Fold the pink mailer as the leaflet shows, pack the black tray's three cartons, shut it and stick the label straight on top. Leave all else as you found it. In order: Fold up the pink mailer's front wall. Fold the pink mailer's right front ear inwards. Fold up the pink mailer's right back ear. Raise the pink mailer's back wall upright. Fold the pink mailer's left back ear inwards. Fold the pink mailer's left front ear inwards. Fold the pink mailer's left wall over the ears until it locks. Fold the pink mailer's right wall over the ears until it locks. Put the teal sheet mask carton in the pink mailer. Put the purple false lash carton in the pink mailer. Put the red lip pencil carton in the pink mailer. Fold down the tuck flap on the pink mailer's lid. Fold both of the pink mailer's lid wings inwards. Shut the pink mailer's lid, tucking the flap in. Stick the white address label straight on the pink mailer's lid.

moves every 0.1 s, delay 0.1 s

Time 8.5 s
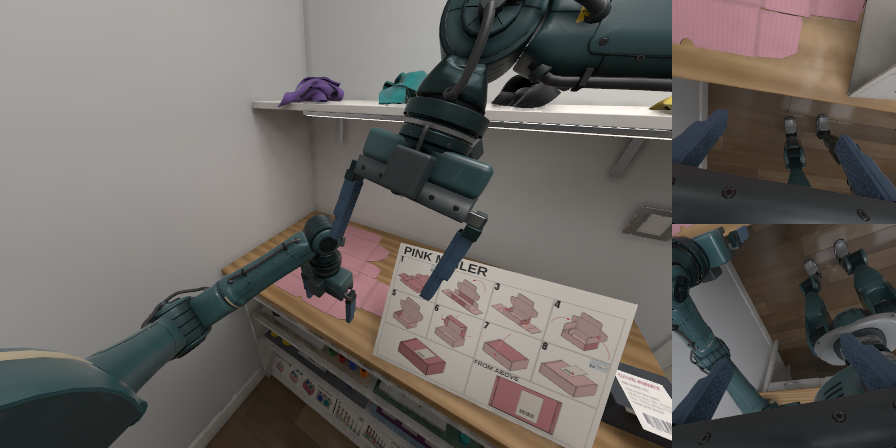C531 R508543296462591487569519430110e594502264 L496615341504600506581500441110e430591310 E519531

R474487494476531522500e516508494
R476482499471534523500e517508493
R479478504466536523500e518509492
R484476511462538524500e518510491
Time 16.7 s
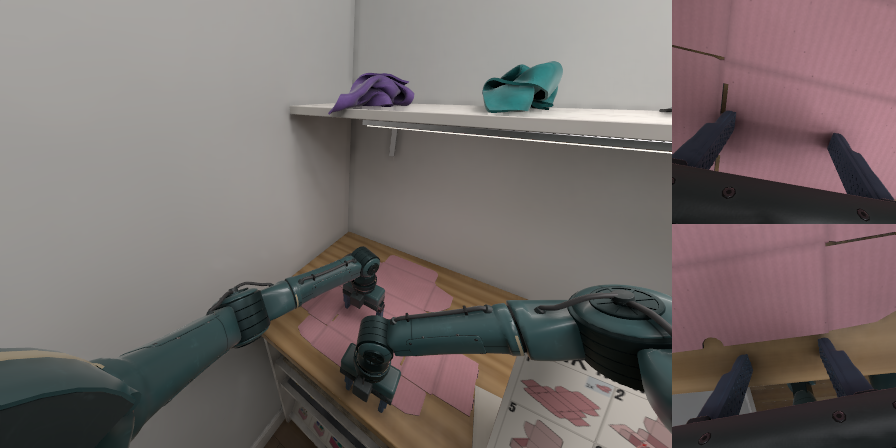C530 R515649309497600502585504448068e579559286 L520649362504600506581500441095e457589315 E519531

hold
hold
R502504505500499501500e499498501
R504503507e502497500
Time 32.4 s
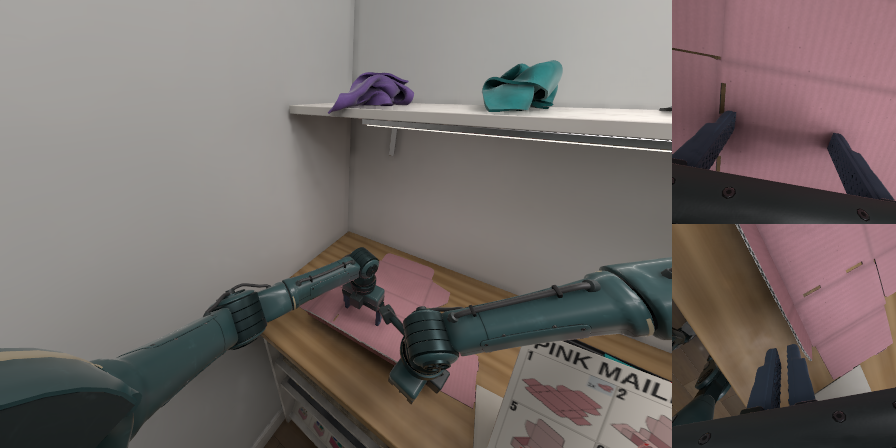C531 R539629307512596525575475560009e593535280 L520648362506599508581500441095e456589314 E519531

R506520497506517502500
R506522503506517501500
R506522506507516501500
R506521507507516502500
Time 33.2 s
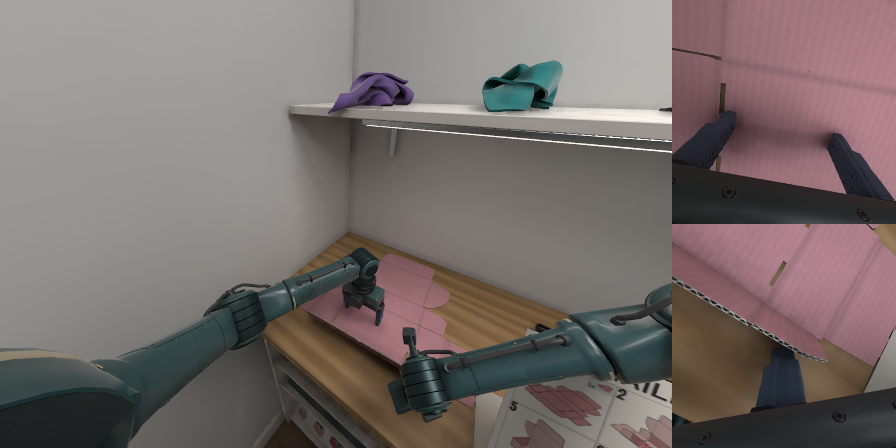C531 R544645310520592534595473516000e593551281 L520648362506599508581500441095e456590314 E519531

R517492530505509509500
R509493532505508510500
R500494531506508512500
R492496528507508514500
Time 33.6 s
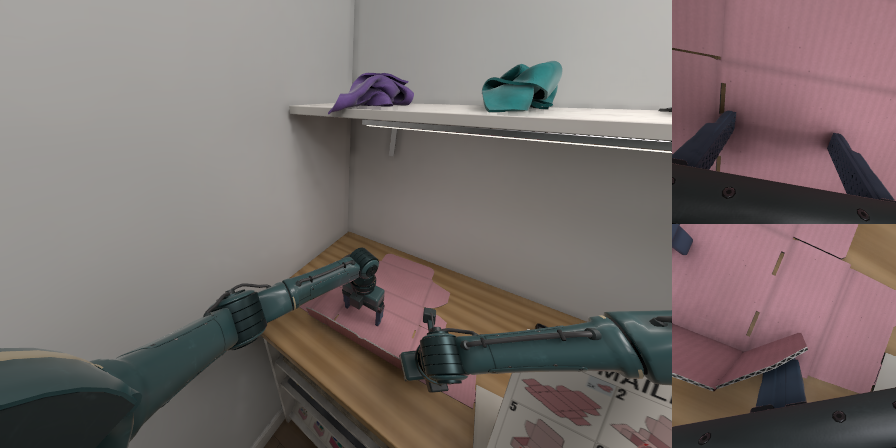C531 R549642324511591540599489499000e601551276 L520648362506599508581500441095e456589314 E519531

R485499524507508514500
R478501520506508514500
R475504514506508515500e497516500
R475506508505508514500
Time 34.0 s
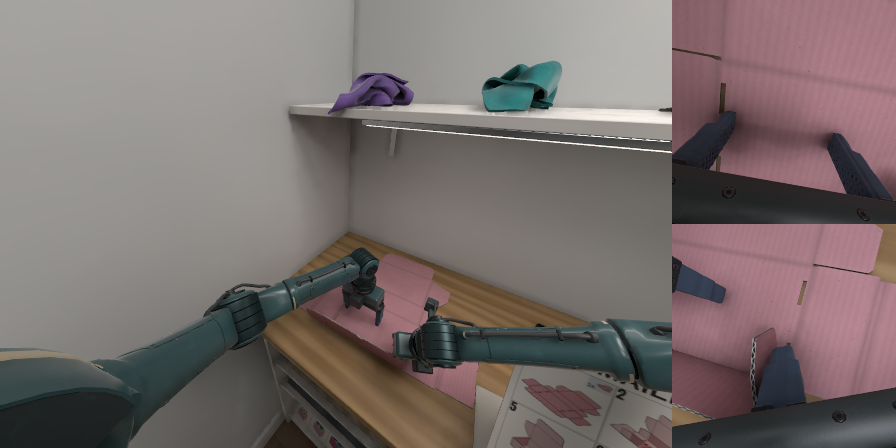C531 R542641331498588547599508488000e602556275 L520648362506599508581500441095e456589314 E519531

R477507502503506510500
R480507498501505506500
R488505498500503503500
R497501500499502501500
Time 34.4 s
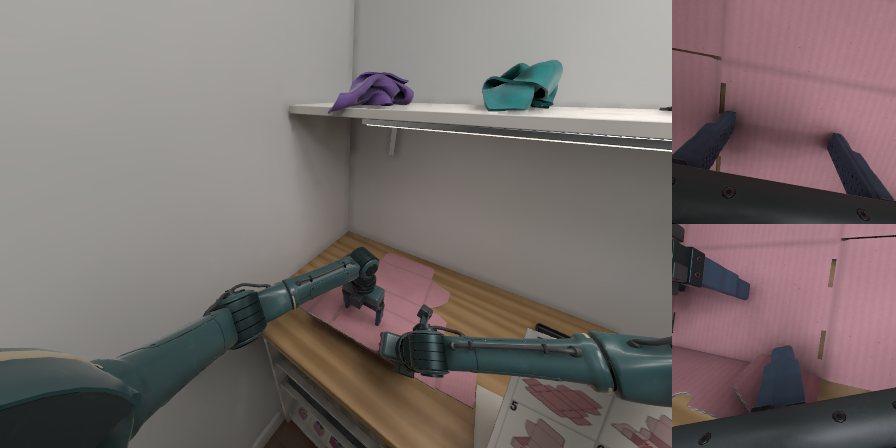C531 R533643331491585551595522479000e599563275 L520648362506599508581500441095e456589314 E519531

R512494504497506499500
R525488505495512498500
R531487500494515497500e510485496
R531488495494515497500e510487495
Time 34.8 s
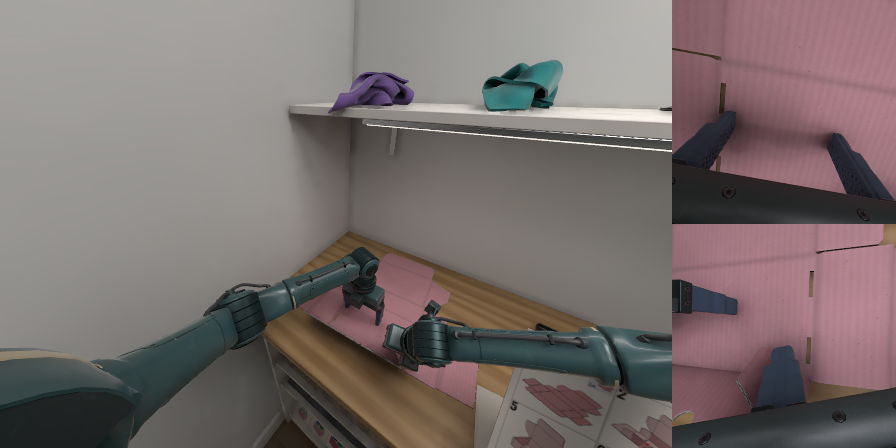C531 R540640332499588548592519467000e601560275 L520648362506599508581500441095e456589314 E519531

R529488498493512499500e511486494
R526486505491509501510
R523485515489505502508
R520486523488501504517
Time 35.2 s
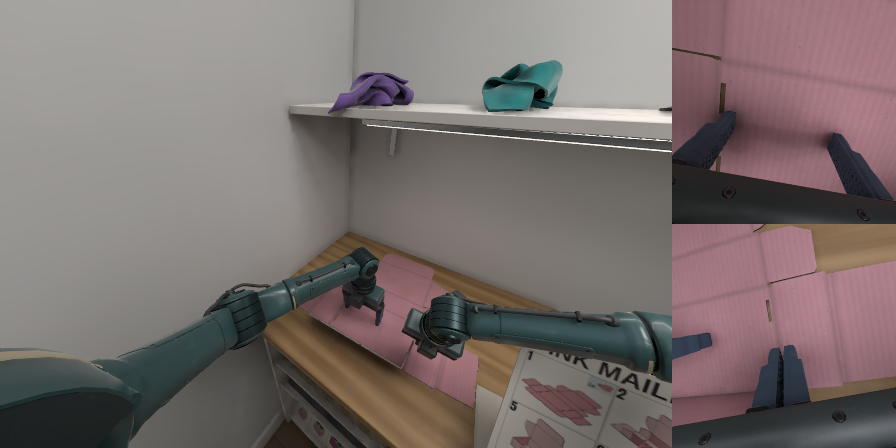C530 R553632333506594534585513449006e605553272 L520648362506599508581500441095e456589314 E519531

R518491524490500505500
R517498521492500504523
R518504518492500503500
R518508517492500503519
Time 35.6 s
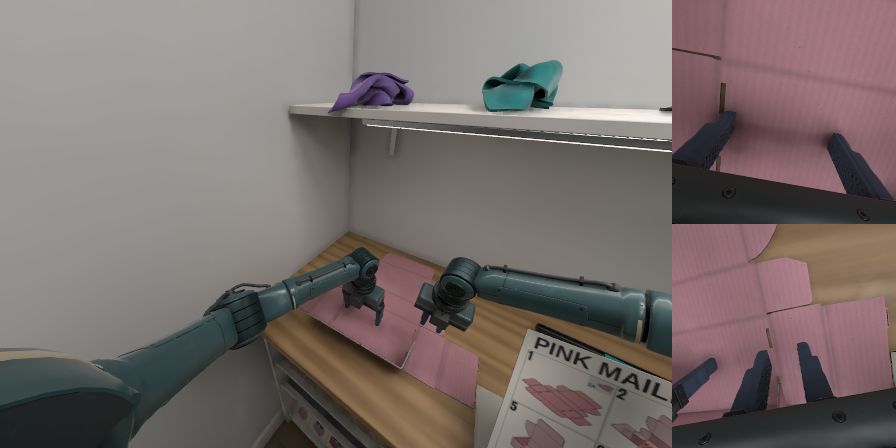C531 R560630342501597523585512448032e604552273 L520648362506599508581500441095e456589314 E519531

R518510517492500503500
R518510517492500503518
R518509517492501503500
R517509516493501503500
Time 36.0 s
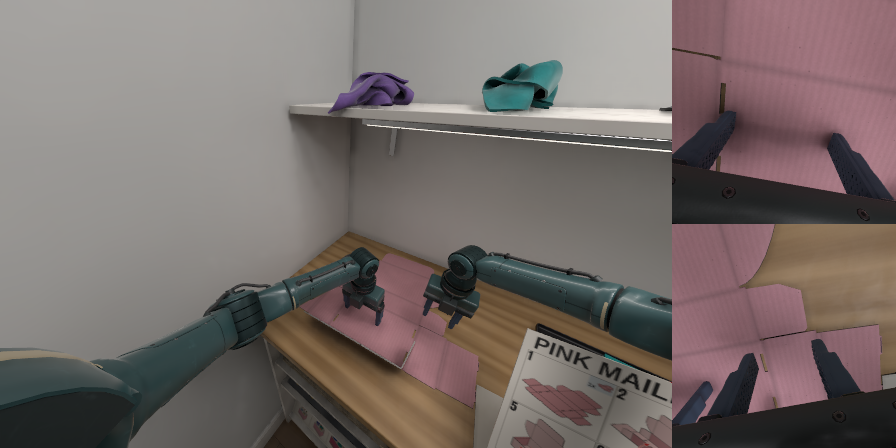C531 R569634349495599509584509446059e598558277 L520648362506599508581500441095e456589314 E519531

R510506510496500502500
R504504504
R501501502
hold
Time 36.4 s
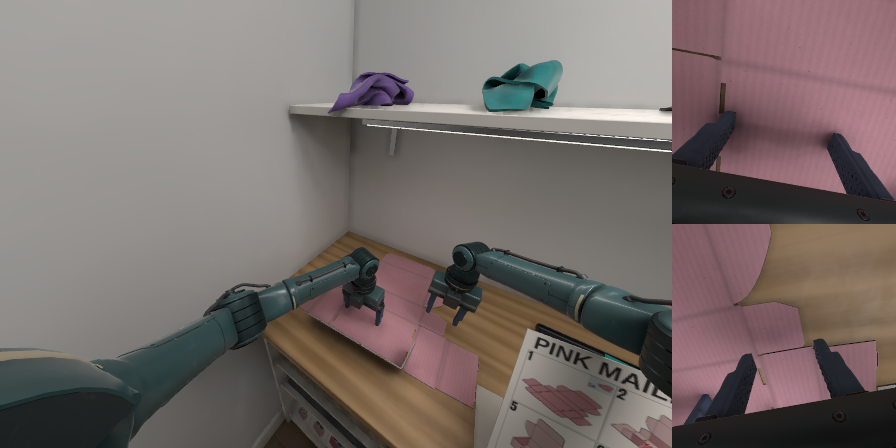C531 R572635352493600506584509446059e594560279 L520648362506599508581500441095e456589314 E519531

Re500495501
Re498490504
Re497486504
Re495484506
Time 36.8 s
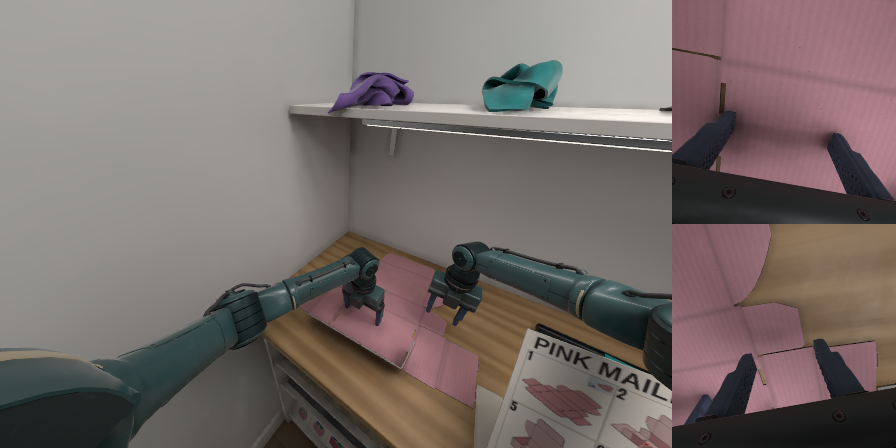C531 R572635352494600506584509446059e594558280 L520648362506599508581500441095e456589314 E519531

Re493483507
Re493485506
Re492486506
Re490487506
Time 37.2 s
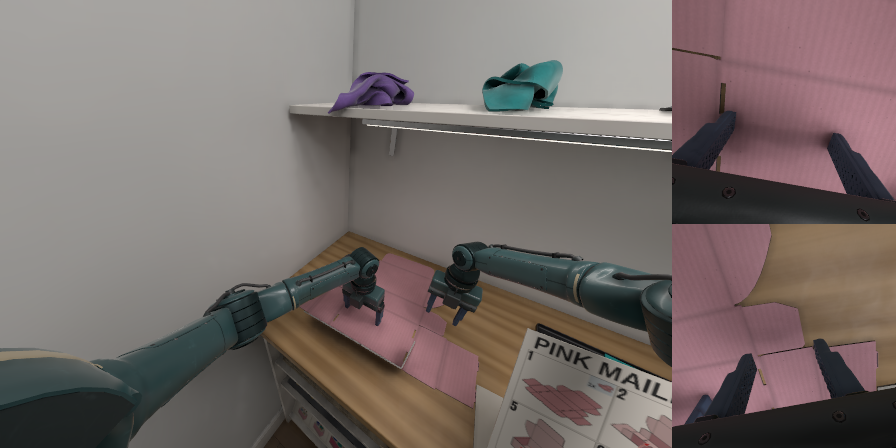C531 R572635352494600506584508446059e590549282 L520648362506599508581500441095e456589314 E519531

Re489487506
Re487487505
Re487486506
Re487486506
Re487486506
Re487486506
Re487485506 Le499506496
hold
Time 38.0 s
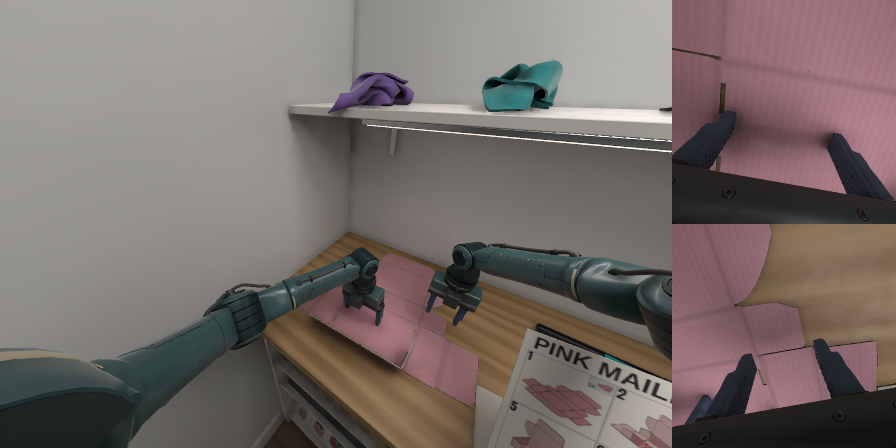C531 R572636352493600506584509446059e588547284 L520648362506599508581500441095e456589314 E519531

R501499503
R501512501499500501500
R502530500e501530498
R500534500e499535499
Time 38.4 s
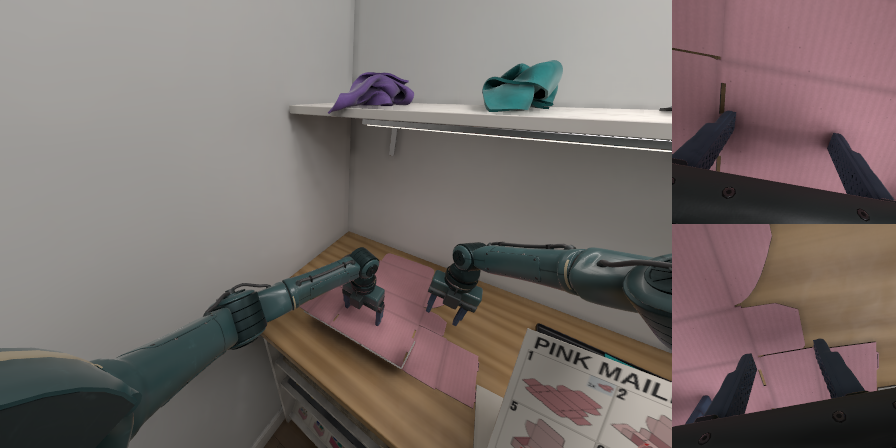C530 R572639352493600505584509446059e587551284 L520648362506599508581500441095e456589314 E519531

R500522501e499523498
R499511502e498512500
R499509502e497509500
R497507504e496508500
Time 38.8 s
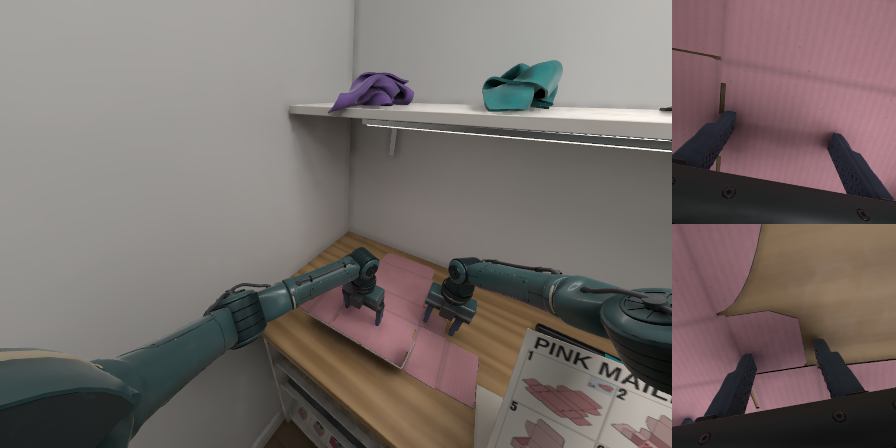C530 R572647352493600505584509446059e586559284 L520648362506599508581500441095e456589314 E519531

R494504505e495506500
R492504506e494508501
R490503507e493508502
R492500506
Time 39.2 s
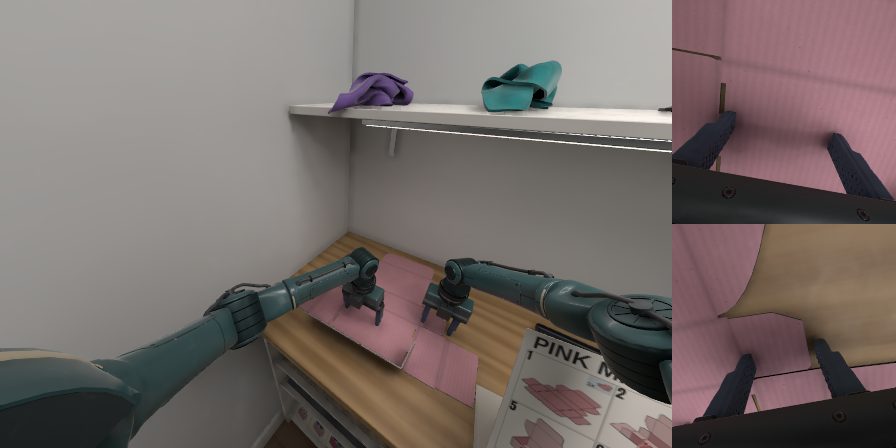C530 R570648353494600505583507445060e583561284 L520648362506599508581500441095e456589314 E519531

R494494504
R493486505
R492482506
R489481508
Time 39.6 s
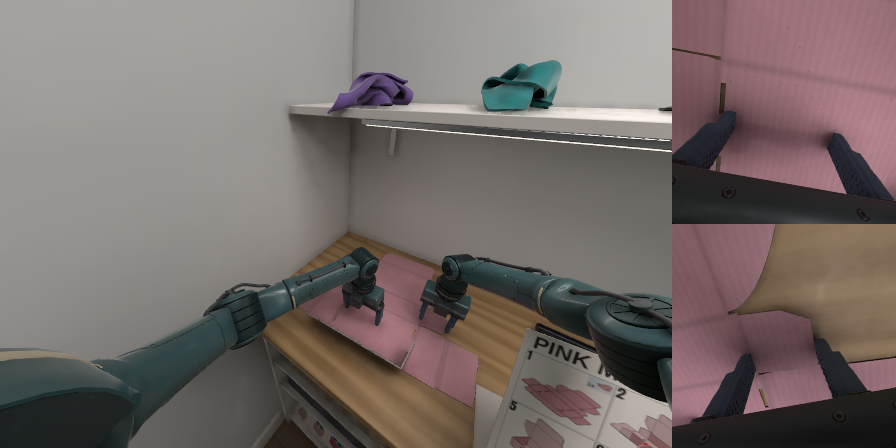C530 R569645354494600505583507445062e584559284 L520648362505600508581500441095e455589314 E519531

R486481510
R486485510
hold
R498502502
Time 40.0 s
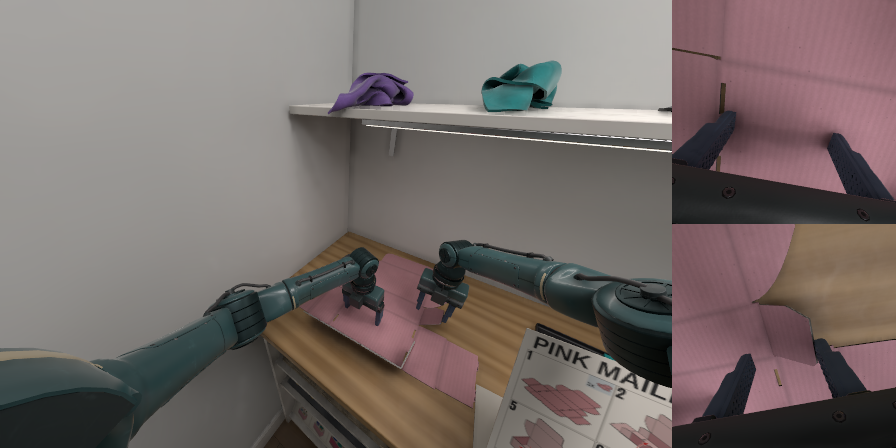C530 R566636356494600504583507445061e583555286 L520648362506599508581500441095e456589314 E519531

R505506497
R510511494
R513517492
R512521493
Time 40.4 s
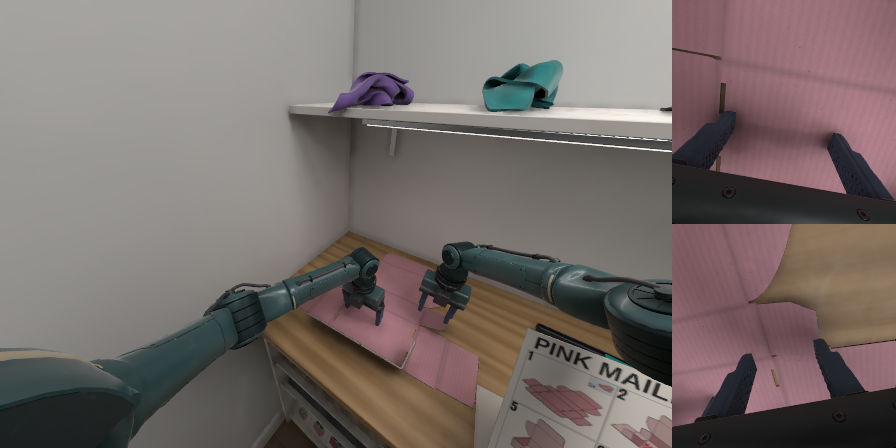C531 R568638354493600505584508446059e586555284 L520648362506599508581500441095e456589314 E519531

R509523496
R505518499
R501510500
hold
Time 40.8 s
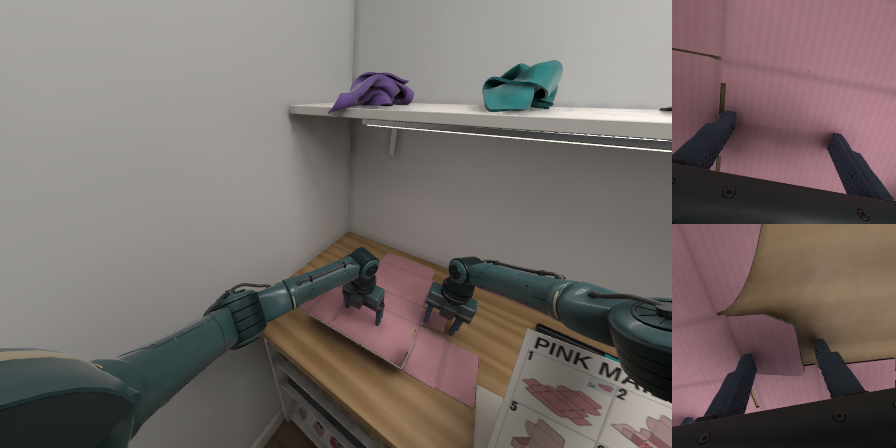C531 R572647352493600505584509446059e588560282 L520648362506600508581500441095e456589314 E519531

hold
hold
R496502505
R491501508
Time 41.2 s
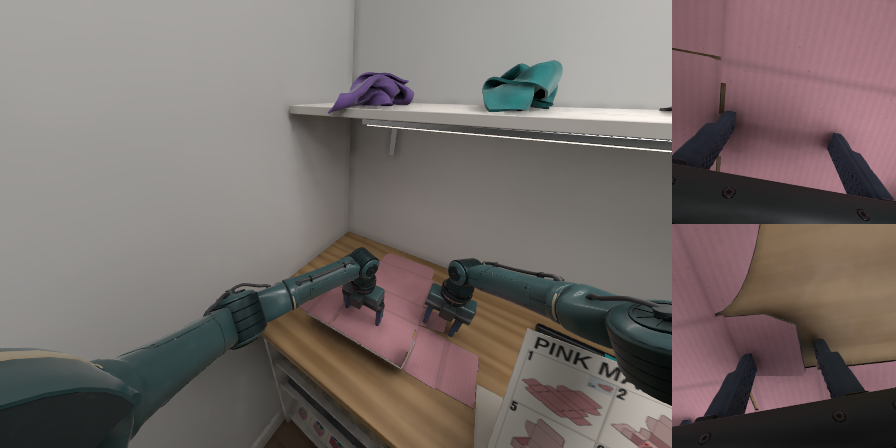C530 R571647352493600506583509446059e587561283 L520648362506599508581500441095e456589314 E519531

R490496508
R493489508500500500497e494491503
R493483509501500501500
R490480512502500502500
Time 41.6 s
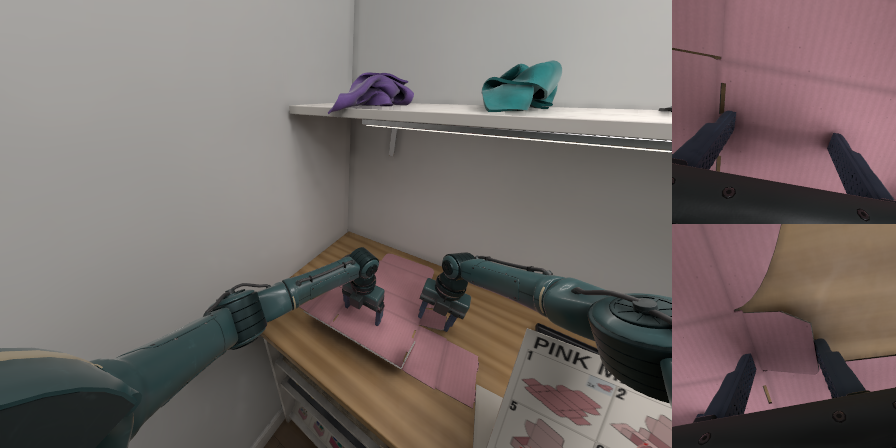C530 R568642355493600506583509446058e584558285 L520648362506599508581500441095e456589314 E519531

R484480517505500503494
R480482521508500502488
R475489524510501503500
R473499525511501503495
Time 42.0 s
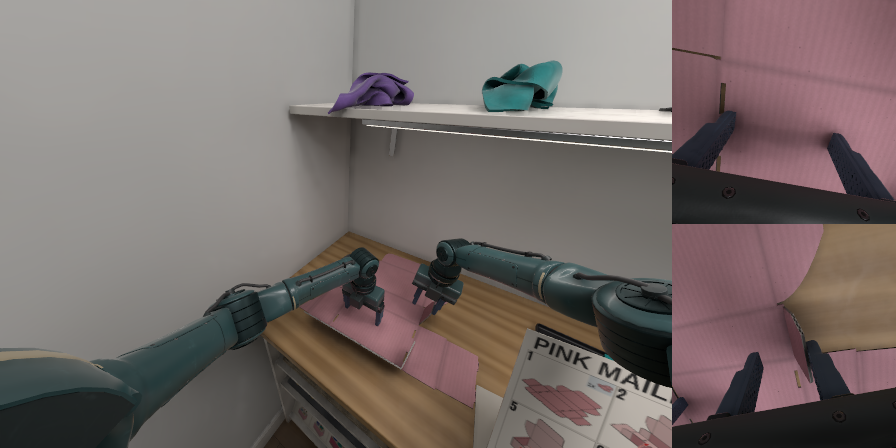C530 R561635361490598514583516446045e583555285 L520648362506599508581500441095e456589314 E519531

R475511523510501502500
R479520519507502501500
R486524512504501501500
R492522508
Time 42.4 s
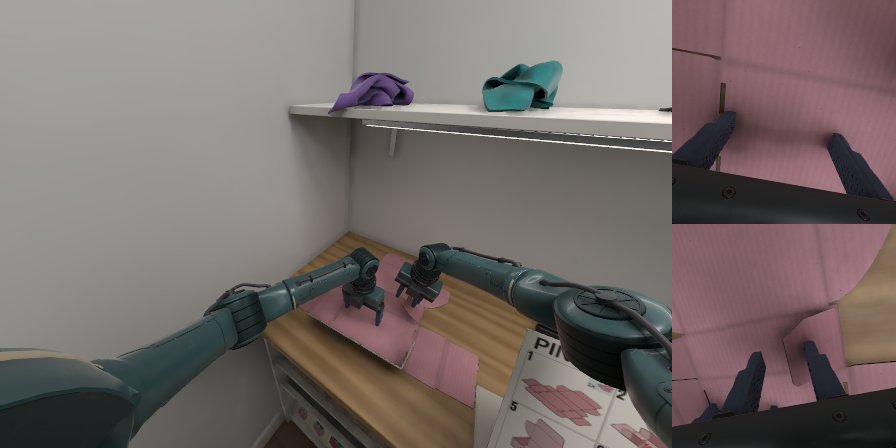C531 R551640369488596526581525447040e576560287 L520648362506599508581500441095e456589314 E519531

R497514504
R500504502500500499493
R508491498498500497500e506487503
R516482495495500494489
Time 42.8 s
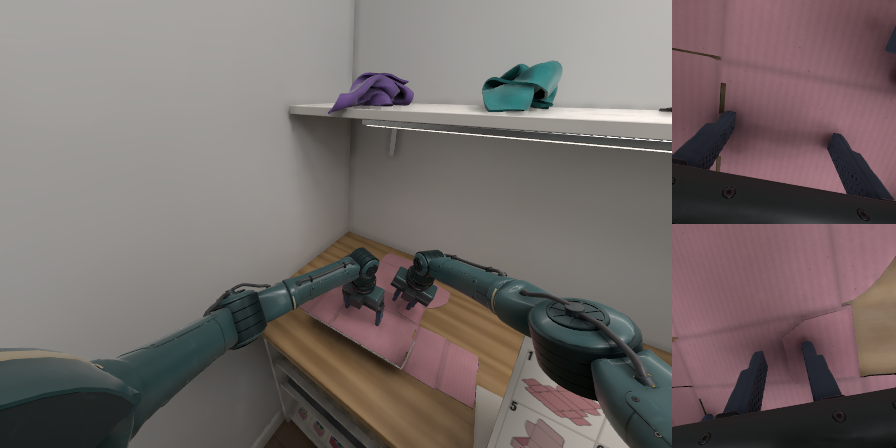C531 R551642370489596526582524447033e571563287 L520648362506600508581500441095e456589314 E519531

R523483492493500493500
R525490490491500493490
R527496489491500492500
R525499490492499492500
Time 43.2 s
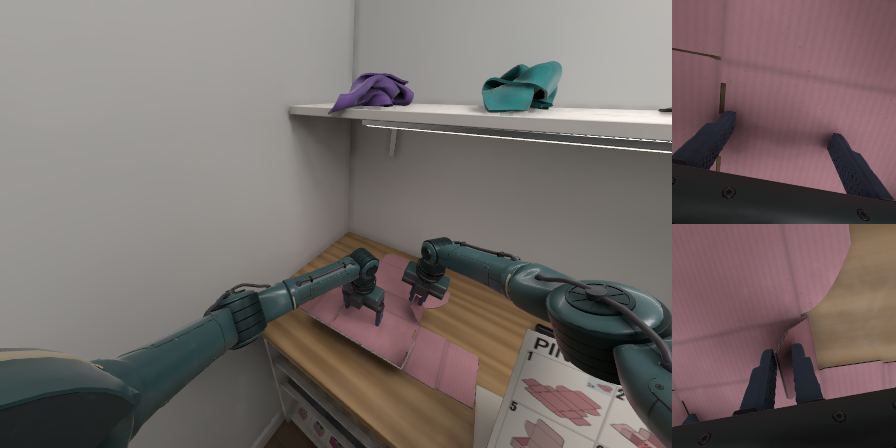C531 R561637365500599515584508446015e574558288 L520648362506600508581500441095e456589314 E519531

R516501494495500495500
R505502499
R501502501499500499500
hold
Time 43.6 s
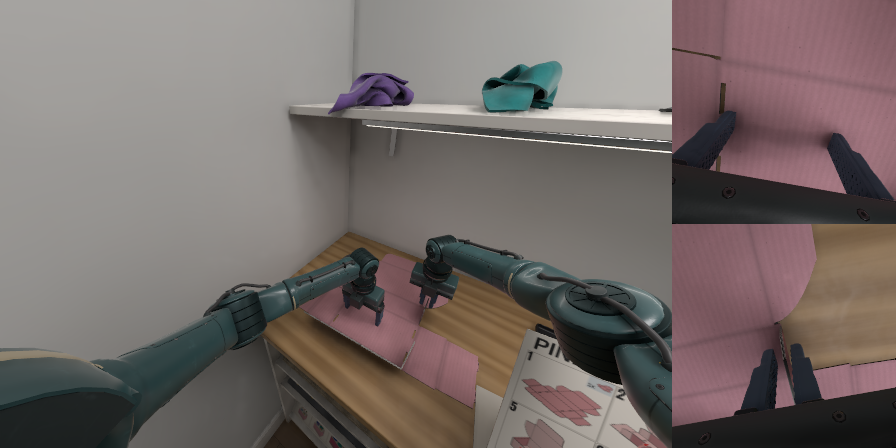C531 R566637364505599511584502446015e574558288 L520648362506600508581500441095e456589314 E519531

hold
hold
hold
R500502502500500500496
hold
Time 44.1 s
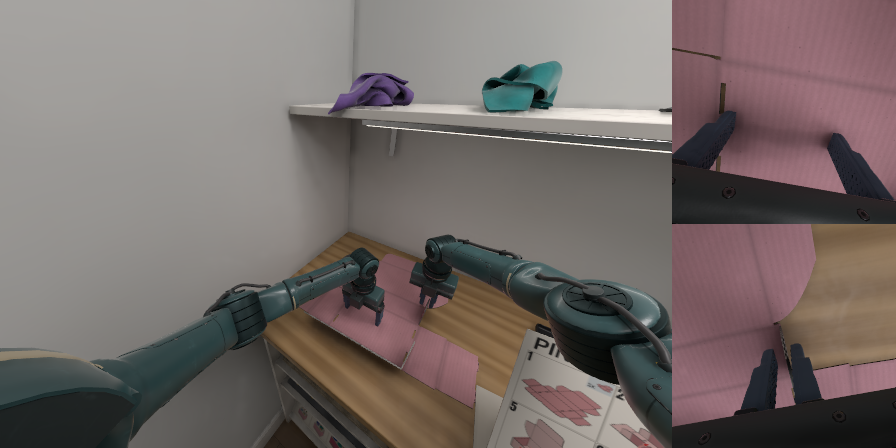C531 R566637364505599511584501446015e573558288 L520648362506600508581500441095e456589314 E519531

R500501502500500500497
hold
R500501501499500500497
R500502501
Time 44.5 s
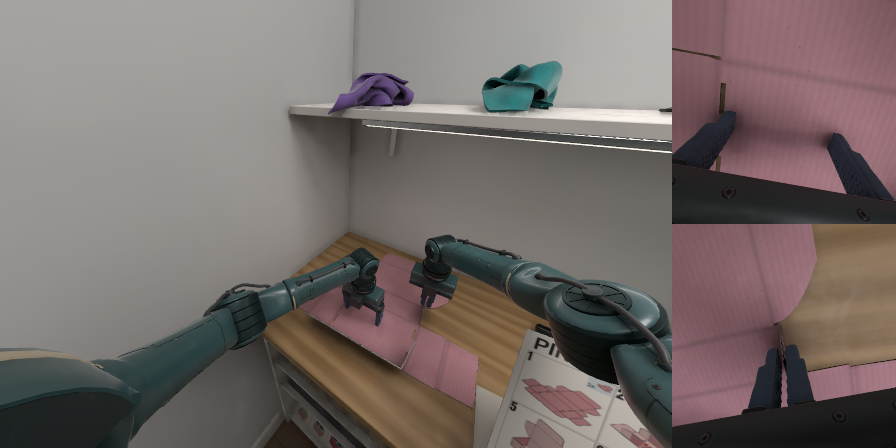C531 R566637364505599511584501446003e573558288 L520648362506600508581500441095e456589314 E519531

hold
hold
R500502501500500500497
hold
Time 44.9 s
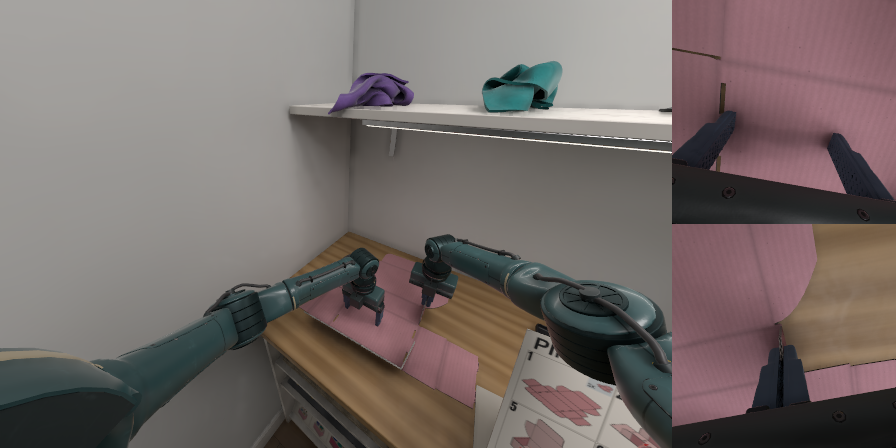C531 R566637364505599511584501446002e573558288 L520648362506600508581500441095e456589314 E519531

R499500499
R497497496500500500505
R494494492500500500500
R491493488
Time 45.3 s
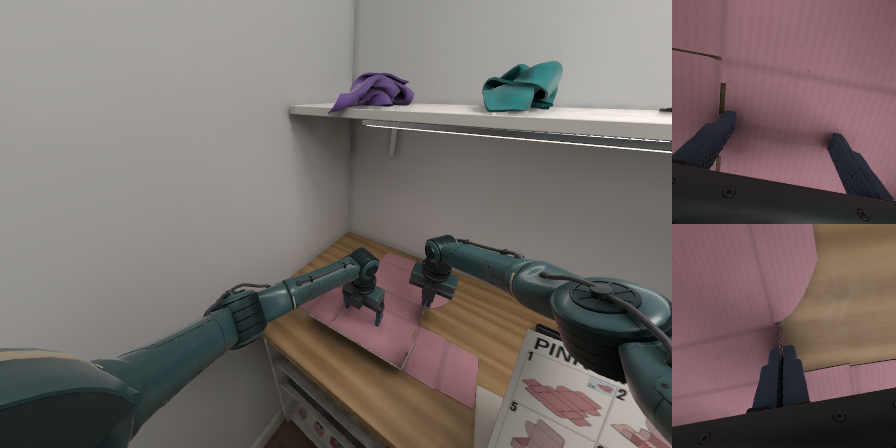C531 R565636362506599512584502445003e577555287 L520648362505600508581500441095e456589314 E519531

R490494486500500500500
R488495484500499500500
R485496481
R484499480499499500500
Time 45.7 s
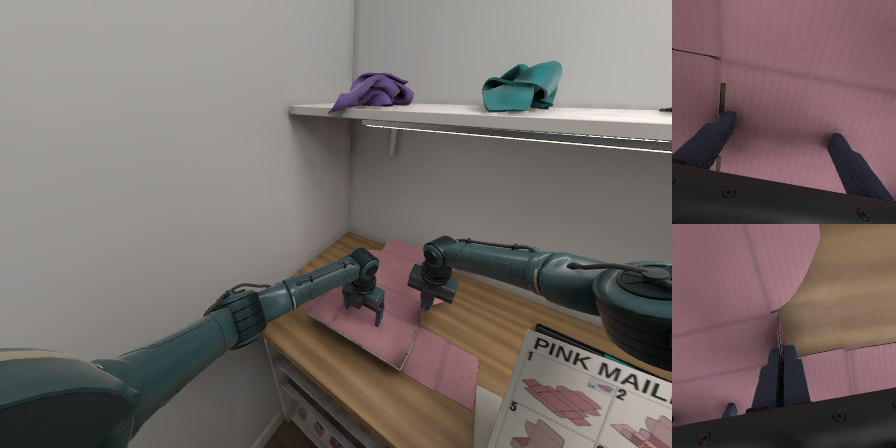C531 R561633357507599514584502445003e584547285 L520648361505600508580501440095e456589314 E519531

R484503480
R485508480499499500500
R485513481499499500500e507502496
R486518482499499501500e506510498
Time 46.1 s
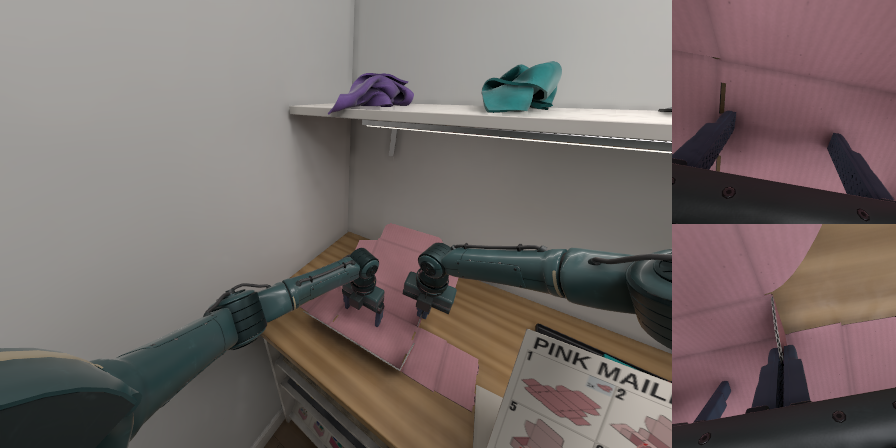C530 R556633349508598516584502445003e587544284 L520648362505600508580500440095e456590314 E519531

R488522485499499500500e501510499
R491525490
R495526495
R499526499
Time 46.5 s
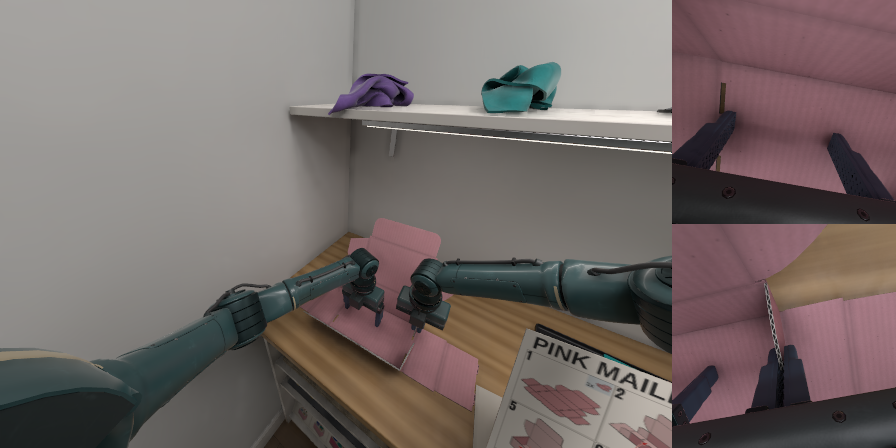C530 R552639344509598516584501445003e587547285 L520649362506600508580500440095e456590315 E519531

R501525502500499501505
R501521503
R501518504500499500505e499516499
R501519503e501520498
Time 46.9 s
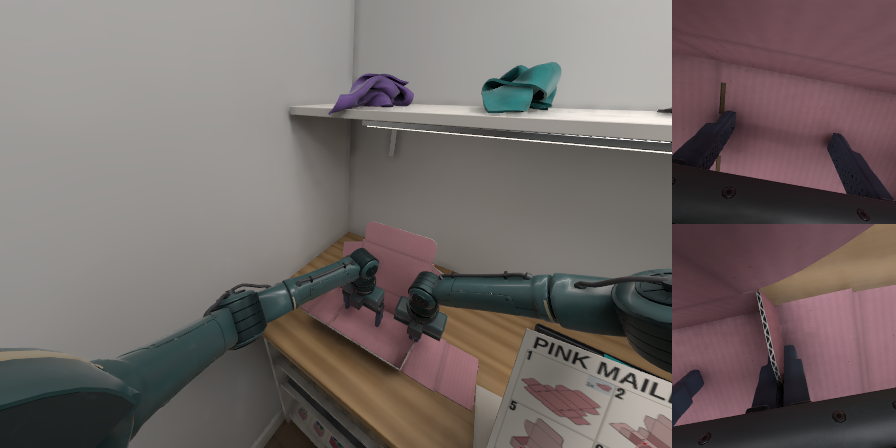C530 R552646343509598516584501445003e586551285 L520649362506600508580500440095e456590315 E519531

R501516504499500501500
hold
hold
hold
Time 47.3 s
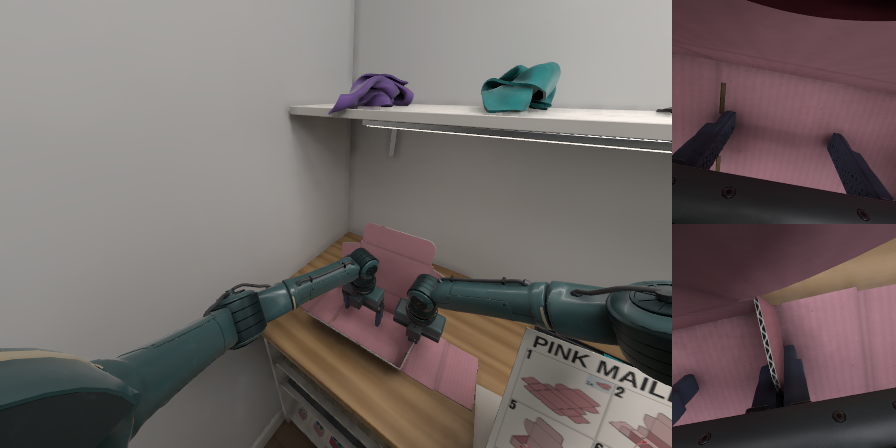C530 R552647343508598516584502445003e587555285 L520648362506599508580500440095e456590315 E519531

hold
R501514503500499500500
Le503512491
Le506517487
Le507517486
